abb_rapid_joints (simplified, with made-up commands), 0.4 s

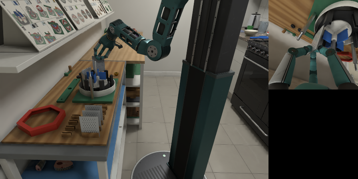R joints 64 8 105 -17 -63 -115, 314 -428 201, 50 -28 -82, 43 90 -4, 0, tips 0 -12 152, 6 3 152, -6 3 151. Torso joints 836. Base. Camera 525 600 527, -35 -81 -47, -92 40 0
MoveAbsJ [63.6,7.7,105.3,-16.7,-62.5,-114.8], v10, fine, tool0;
g_MoveTo 0.0;
Set_thumb [0.0,-11.5,152.0];
Set_index [5.7,3.3,151.6];
Set_middle [-5.5,3.2,151.0];
Set_torso [836.4];
Set_base [0.0,0.0,0.0];

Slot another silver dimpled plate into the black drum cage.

MoveAbsJ [63.6,6.7,99.9,-17.9,-56.3,-112.6], v80, fine, tool0;
g_MoveTo 17.3;
Set_thumb [0.0,9.1,139.8];
Set_index [-18.2,-10.6,131.7];
Set_middle [17.7,-10.3,131.9];
